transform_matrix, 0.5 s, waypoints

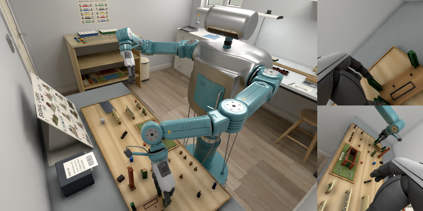R 484 -255 233, 0 0 -100, 34 94 0, 96, tips 15 -12 123, 21 106 124, 4 106 125. L 649 307 86, 0 0 -100, -2 -100 0, 29, tips 14 -17 124, 18 -78 126, 6 -43 64. Base. Camera 844 542 680, -46 -66 -59, -84 54 4
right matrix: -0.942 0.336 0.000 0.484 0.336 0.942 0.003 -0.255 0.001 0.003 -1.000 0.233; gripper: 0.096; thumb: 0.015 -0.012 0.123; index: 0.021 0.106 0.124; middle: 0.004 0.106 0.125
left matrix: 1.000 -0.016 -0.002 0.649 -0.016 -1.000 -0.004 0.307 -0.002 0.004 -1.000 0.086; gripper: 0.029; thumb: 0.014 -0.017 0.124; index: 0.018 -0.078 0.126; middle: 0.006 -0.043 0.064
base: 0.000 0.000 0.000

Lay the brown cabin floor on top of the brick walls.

right matrix: -0.942 0.336 0.001 0.484 0.336 0.942 0.004 -0.255 0.001 0.004 -1.000 0.233
left matrix: 0.999 -0.047 0.001 0.654 -0.047 -0.999 0.003 0.301 0.001 -0.003 -1.000 0.155; gripper: 0.015; thumb: 0.019 -0.059 0.109; index: 0.020 -0.036 0.109; middle: 0.006 -0.045 0.063
